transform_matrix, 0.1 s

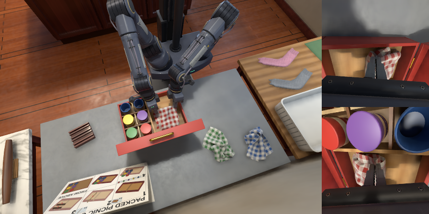R 433 -288 874, 31 14 -94, -95 0 -31, 3. L 434 -174 874, 31 -10 -95, 95 0 31, 2. Base. Camera 758 -345 1730, -36 10 -93, 30 95 -2
right matrix: 0.039 -0.950 0.309 0.433 -0.991 0.004 0.137 -0.288 -0.131 -0.311 -0.941 0.874; gripper: 0.003
left matrix: 0.033 0.951 0.308 0.434 0.995 0.000 -0.105 -0.174 -0.100 0.309 -0.946 0.874; gripper: 0.002
base: 0.000 0.000 0.000

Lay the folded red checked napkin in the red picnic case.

right matrix: 0.043 -0.938 0.344 0.417 -0.991 0.003 0.134 -0.288 -0.127 -0.347 -0.929 0.860; gripper: 0.005
left matrix: 0.036 0.939 0.343 0.419 0.994 0.001 -0.107 -0.173 -0.101 0.345 -0.933 0.860; gripper: 0.000
